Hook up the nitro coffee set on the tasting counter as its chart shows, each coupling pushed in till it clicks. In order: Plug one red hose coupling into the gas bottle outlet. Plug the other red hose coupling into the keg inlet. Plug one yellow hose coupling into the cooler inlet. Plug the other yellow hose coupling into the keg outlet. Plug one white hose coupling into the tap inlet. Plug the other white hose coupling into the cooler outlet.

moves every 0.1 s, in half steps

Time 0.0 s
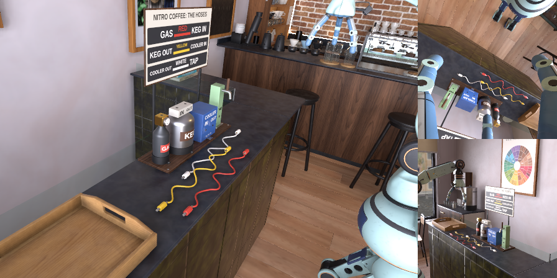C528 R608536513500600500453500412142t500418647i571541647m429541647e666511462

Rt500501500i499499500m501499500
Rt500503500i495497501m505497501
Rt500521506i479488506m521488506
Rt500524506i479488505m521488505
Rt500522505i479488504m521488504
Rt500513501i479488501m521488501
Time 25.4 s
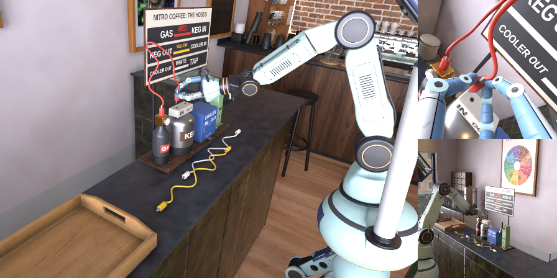C528 R481589508405527514511487599008t500475646i505500647m495502648e603519473

hold
hold
hold
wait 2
R500502506
R501506513
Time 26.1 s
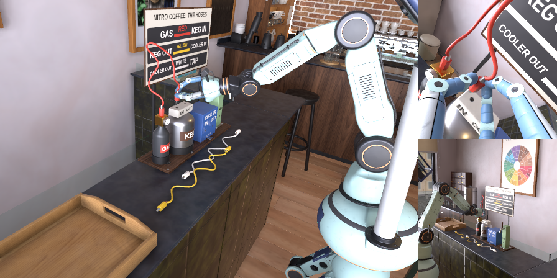C528 R481589509405527514511487599008t500475646i505500647m495502648e603519473

R499512518499500498500
R499516520
R500516515498500499500
R502516509
R501516504
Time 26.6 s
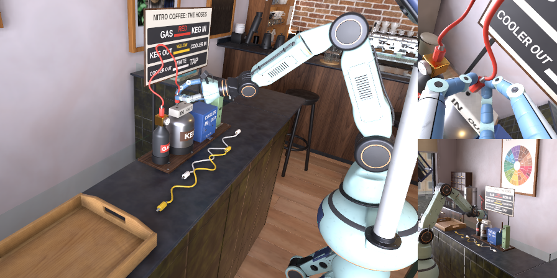C528 R481593513405528514511488599008t500475646i505500647m495502648e601521475

R500516500
R500514500
R500514500
hold
Rt500519491i472486477m528485477
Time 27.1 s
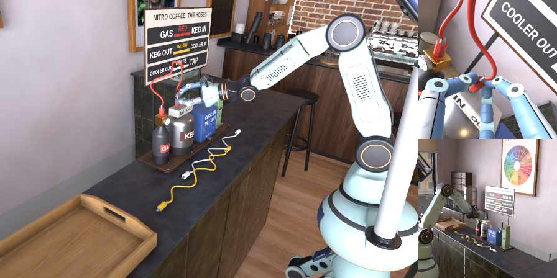C528 R481596513405527514511488599008t500475646i506501647m495502647e599522476

Rt500522490i469485474m530483474
Rt500524488i467484471m532482470
hold
R500510500
R500516500
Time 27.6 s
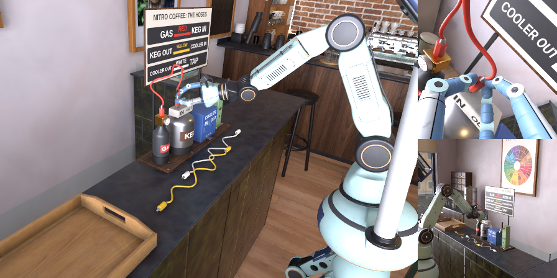C528 R481596513405527514511488599008t500475646i506500647m496502647e599522476

R500520500
R499520502
R499524502
R498524501
R498524501
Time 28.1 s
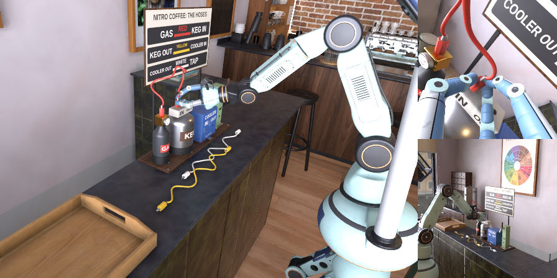C528 R481598513405527514511488599007t500475645i506500647m496502647e598523477

hold
R499514502
R499508502
R499502502
R499498502
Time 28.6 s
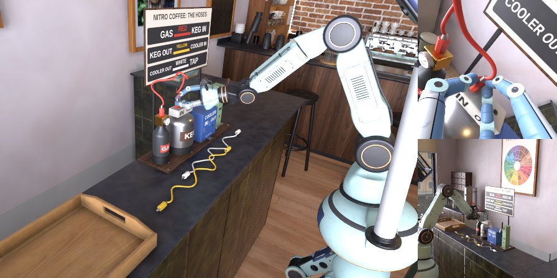C528 R481598513405527514511488599007t500475645i506500647m496502647e598523477

R499496502
hold
hold
Rt500501498i485495489m514493489
Rt500486500i503505500m495504500
Rt500487499
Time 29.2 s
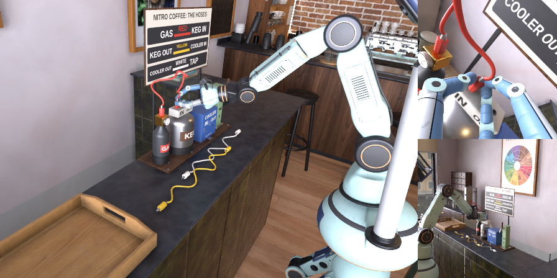C528 R481598513405528514511488599011t500471645i506500646m494501647e598522477

Rt500486499m497503500
Rt500498501i501502500m499501500
Rt500504502
Rt500506502
Rt500504501
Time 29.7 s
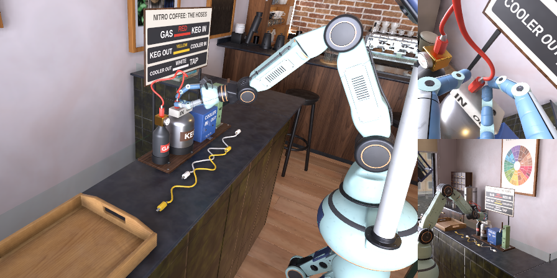C528 R481598513405528514511488599021t500464647i508505647m492505647e598522476

Rt500502500
hold
hold
R511498499
R525496499
R547492502
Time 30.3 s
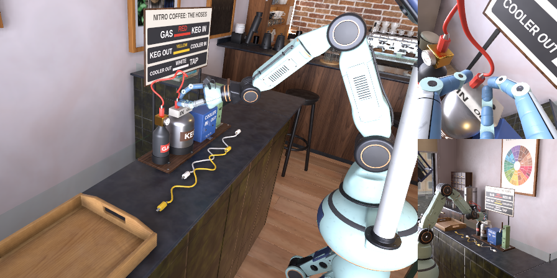C528 R485597513405528514511488599019t500466647i508505647m492505647e600521476

R567490504
R585488509
R591488510503500497500
R578494509517502484500
R561504506531502469500
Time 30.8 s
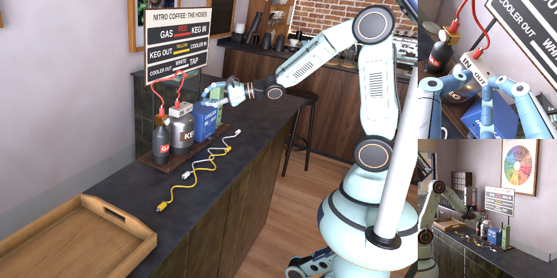C528 R507595515408534518511478597019t500466647i508505647m492505647e615515471

R543516501538500459500
R534526497540496453500
R528532495539492448500
R526536495537490448500
R522540494535488447500
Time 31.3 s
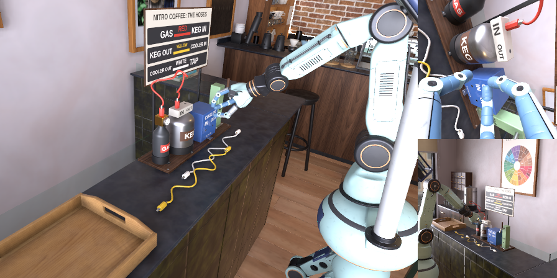C528 R516604515428563530486445582019t500466647i508505647m492505647e623512465

R521542493531484446500
R521544493528482443500
R519546493524480442500
R517550492520480441500
R519554493518480441500
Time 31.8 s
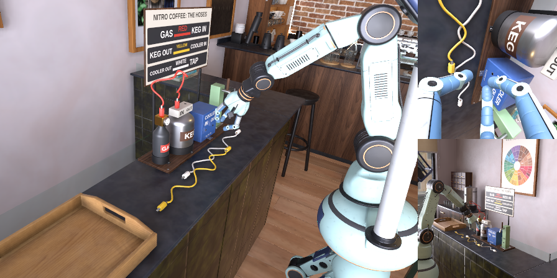C528 R523617513463585537442447562020t500466647i508505647m492505647e615514467

R516556494514478440500
R514556495510478441500
R512558495507482444500
R510558494504484449500
R507554496501488457500
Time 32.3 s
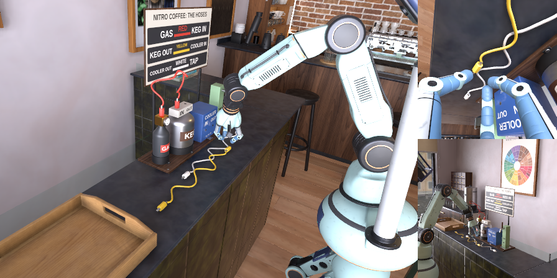C528 R527632512503592540413483545019t500466647i508505647m492505647e595523470

R504548499500492469500
R502538499501496482500
R501526498500500492500
R500512500
hold
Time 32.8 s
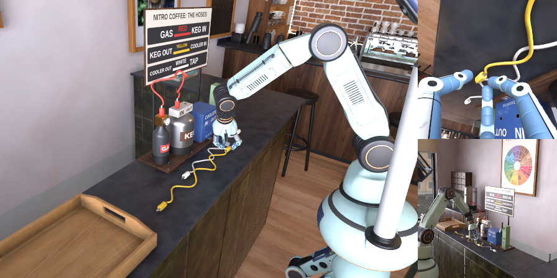C528 R528640512513591540410494544019t500466647i508505647m492505647e586529472

hold
hold
R504504509499498502500
R507508521
R509516527498498501500
R509526529
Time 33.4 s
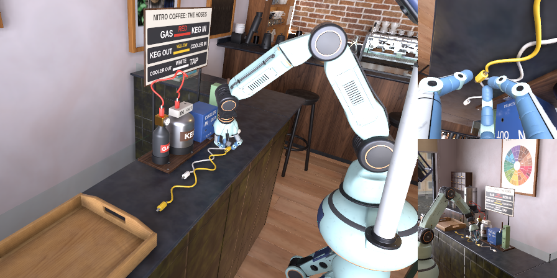C528 R529641515512591539410493543019t500466647i508505647m492505647e586529474

R506532524
R504532516500498500500
R502524507
R502514501
R500508500
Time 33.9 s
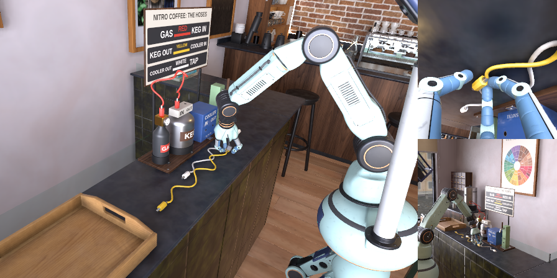C528 R530648519511591539409493542020t500466647i508505647m491505647e583532476

hold
Rm500500499
Rt500501500
Rt500505500i496498500m505498500
Rm504498500
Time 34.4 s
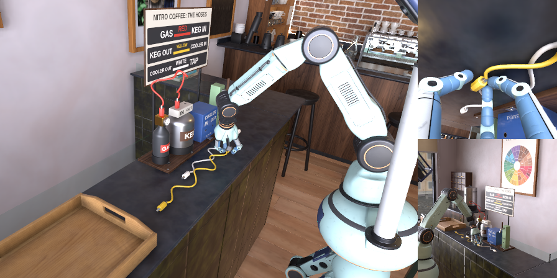C528 R530649519511591539409493542018t500467646i508504647m492505646e583532476

Ri496498500m504498500
Rt500505500
Rt500505500
Rt500505500m504499499
Rt500504498i492496495m508496495
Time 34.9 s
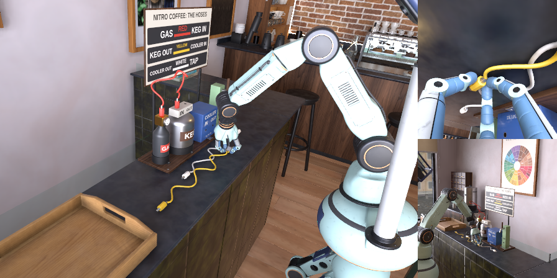C528 R530649519511591539409493542012t500473647i506503648m493504648e583532476

Rt500513494i480489486m520489486
Rt500522489i471484475m529484475
Rt500518492i475487480m525486480
Rt500516493i477488482m524488482
hold
hold
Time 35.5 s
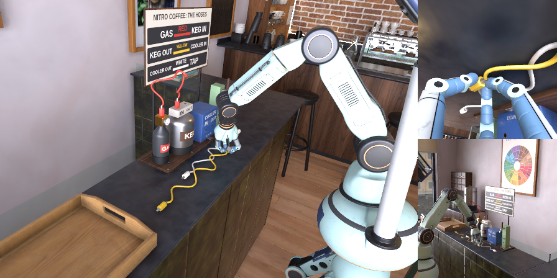C528 R530649519511591539409493542008t500475645i504501646m494502647e583532476

R500486500
R500472500500496500500
R499462502501478496500
R501458502501462490500
R501460504502450486500
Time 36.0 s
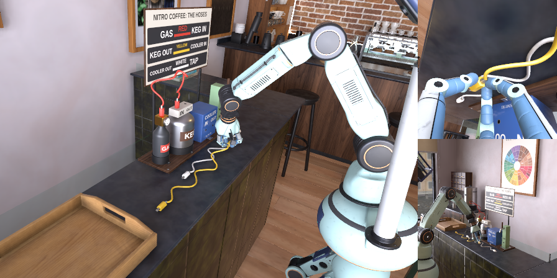C528 R530641519508591541404496527008t500475645i504501646m494502647e588528475

R500468506502442484500t500518492i475487479m526486479
R500478506502440484500t500521490i472485476m529485476
R500484506502440484500t500523489i470484473m531483473
R500488508504440486500
R499492510504438486500
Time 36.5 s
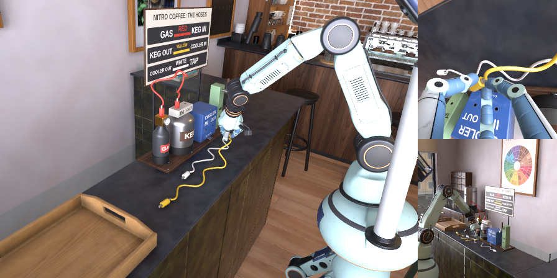C528 R530635521497590544405511471007t500476645i504501646m494502647e595524473

R497496510502440484500
R495498509502440484500
R492500512502440486500
R492500512502440486500
R490502514504444486500
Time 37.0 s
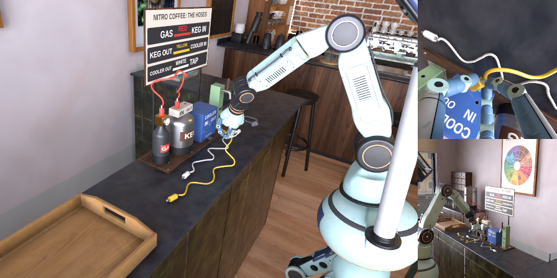C528 R528635524485590540439523425007t500476645i504501646m494502647e598522474

R488504515504448486500
R486504515503458488500t500520491i473485477m529485476
R484502512502468492500t500518492i475487480m526486479
R485502510501482496500t500515494i478488483m524488483
R487502511501494498500
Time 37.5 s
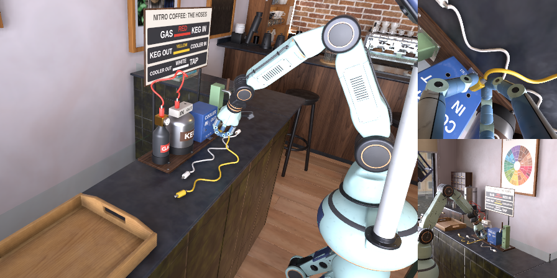C528 R524636528480591536470529409008t500475645i504501646m494502647e597523477

R490500506500498500500m524488482
hold
Rt500516493
hold
hold
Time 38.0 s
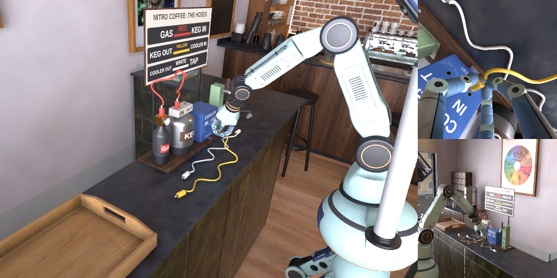C528 R523636528479591536471529409008t500475646i504501646m494502647e596524477

R496502499
R492504498
R485508494501500502500
R481508495503500505500
R482506497
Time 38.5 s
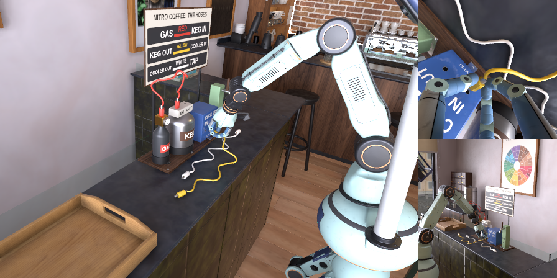C528 R519637528478590537471530409008t500475646i504501646m494502647e594525478

R487502501
R488502505499500502500
R488500507
R485500508
R488500507
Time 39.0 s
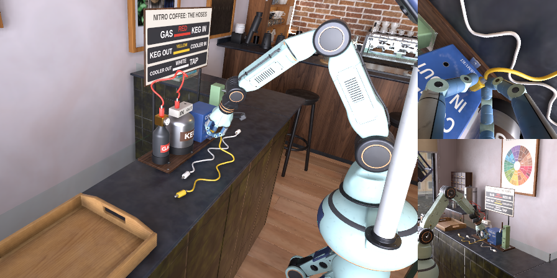C528 R516638529477590537470529409008t500475645i505501646m494502647e592527478

R493500504t500517493i476488481m525487481
Rt500519491i473486477m528485477
Rt500522489i471485474m530484474
Rt500523489i470484473m531483473
R495500503t500522489m531483472
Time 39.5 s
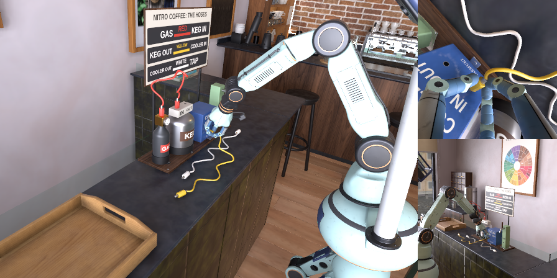C528 R516638529477590537470529409007t500476645i504501646m494502647e591527479

R490500506
R485500508
R483500510
R483500510
R480500511i469483472
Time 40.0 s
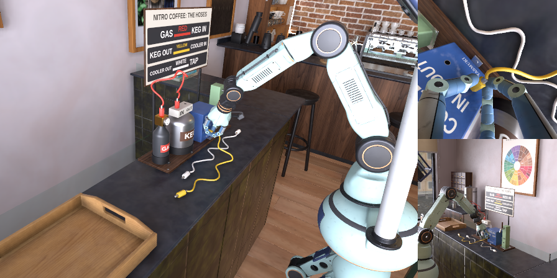C528 R514638530478590537470529409007t500477645i505502647m495503646e590528479

R480500511m530483473
hold
hold
R491502504
R496502501
R501502498
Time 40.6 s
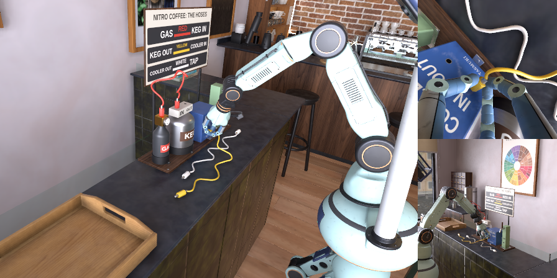C528 R514637531477590537470529409007t500476645i505502647m495503647e590528479

R503502497
R503502497
Rt500517493i475487480m525486480
Ri475487479m526486479
Rt500520491i472485476m528485476
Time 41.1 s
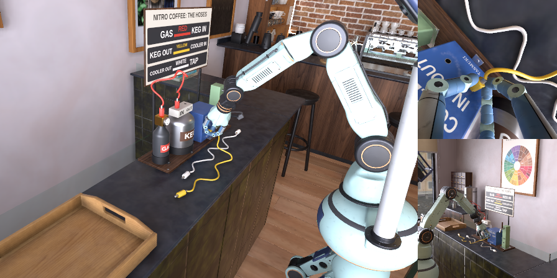C528 R514638530477590537470529409007t500476645i505501646m494502647e590528479

Rt500503498i487494490m514493490
Rt500486500i504504501m497503500
Rt500488499
Rt500487498
Rt500497500i501502500
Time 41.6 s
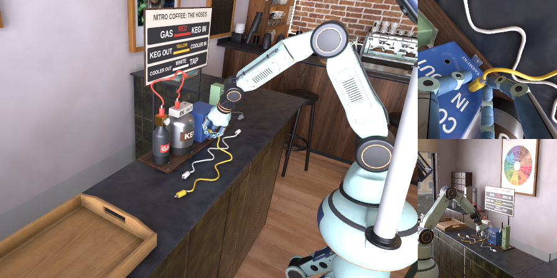C528 R514638530477590537470529409021t500463644i508504647m492504647e591528479

Rt500502502
Rt500505503
hold
hold
hold
hold
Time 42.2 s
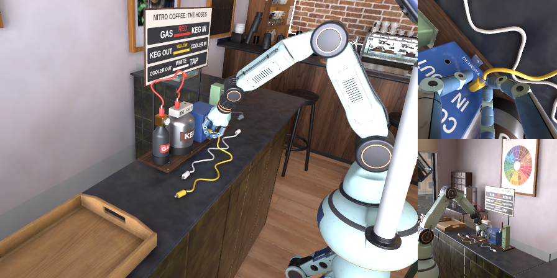C528 R514638530477590537470529409019t500466647i508505647m491505647e591528479

R504490495
R505478489
R510460480
R511444468500496500500
R507440444497482495500
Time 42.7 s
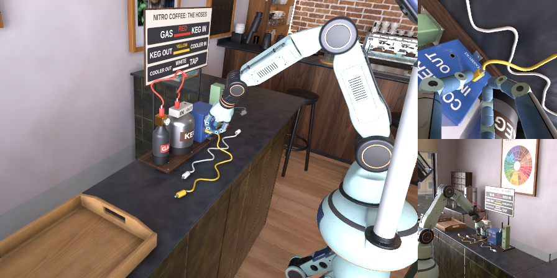C528 R516629526476590537471529409019t500466647i508505647m491505647e596523475

R497448420492466490500
R483466402489454489500
R472486389486448490500
R468500381484446489500
R467504379482444489500
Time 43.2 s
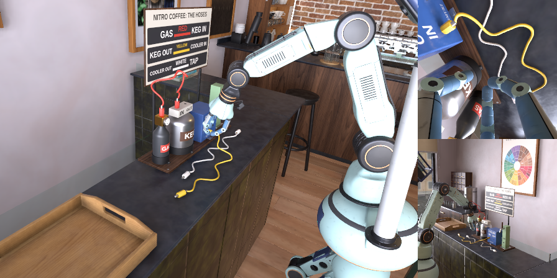C528 R511622498474595517513521403019t500466647i508505647m491505647e601520469

R464510380481444493500
R463518384483444495500
R463522384482444497500
R463528384480446497500
R467536394480450497500
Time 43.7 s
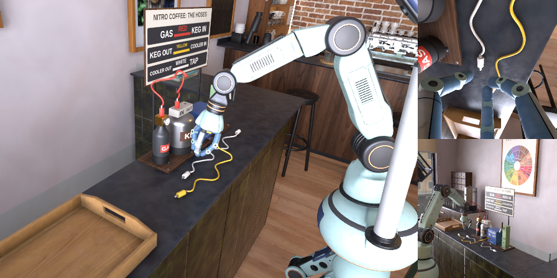C528 R502626465478597489561505421019t500466647i508505647m491505647e591524465

R469542409480456499500
R477546432484466500500
R486546453488478497500
R490538475493488496500
R496526491
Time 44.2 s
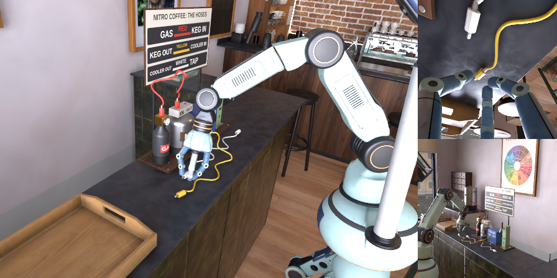C528 R497637448486595472580494440020t500466647i508505647m491505647e579533464

R499514498
hold
hold
hold
R498504493501502498500
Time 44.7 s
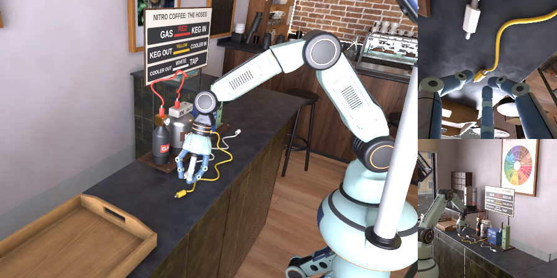C528 R496639448486595472580494441020t500466647i508505647m491505647e578534464

R496510484501504498500
R494522478503508497500
R494532478503508497500
R496534484502506499500
R498530491
